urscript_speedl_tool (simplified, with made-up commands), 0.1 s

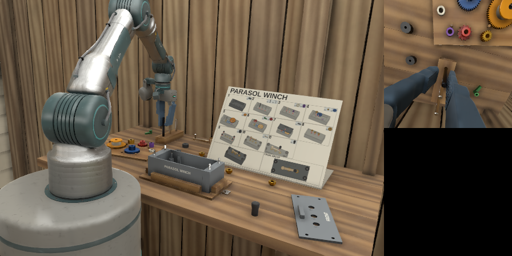R -113 380 1421, 0 100 0, -82 0 57, 22. Base. Camera 465, 1 27 96, 100 -4 0

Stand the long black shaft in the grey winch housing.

speedl(in_tool([0.000, 0.000, 0.000, -0.04, 0.01, 0.00]), a=5)
rq_move(194)
set_base([0.000, 0.000, 0.00])
